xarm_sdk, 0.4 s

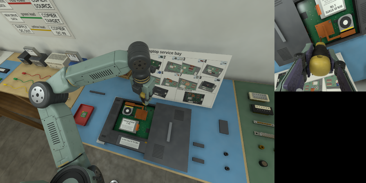R 616 -119 1062, 0 0 -100, 35 94 0, 31. Base. Camera 342 -226 1562, 50 25 -83, 28 -95 -12
arm.set_servo_cartesian([616.0, -119.0, 1061.8, 180.0, 0.1, 159.3])
arm.set_gripper_position(217)
base.move(0.0, 0.0, 0.0)

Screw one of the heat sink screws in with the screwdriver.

arm.set_servo_cartesian([618.6, -121.2, 1062.7, 179.9, 0.1, 213.1])
arm.set_gripper_position(3)
